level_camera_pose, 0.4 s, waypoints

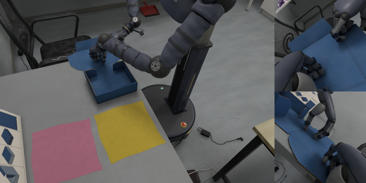R -102 843 1025, -33 90 -27, -71 -43 -56, 21, tips 17 22 106, 17 72 107, 6 44 74, -10 40 66, -21 39 60. L -160 814 899, 3 100 -4, 56 -5 -83, 29, tips 15 -25 125, 21 -69 126, 4 -69 125, -13 -69 121, -28 -70 109. Base. Camera 1633, 4 77 64, 100 -6 0
R475711506467590473429457444021t500500500i500500500m500500500r500500500l500500500 L460704475503600496556495417029t500500500i500500500m500500500r500500500l500500500 B500500500

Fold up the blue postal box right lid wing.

R474710506469592475428460444022i499502502m500500499 L461706474504600494556493417030i501497500
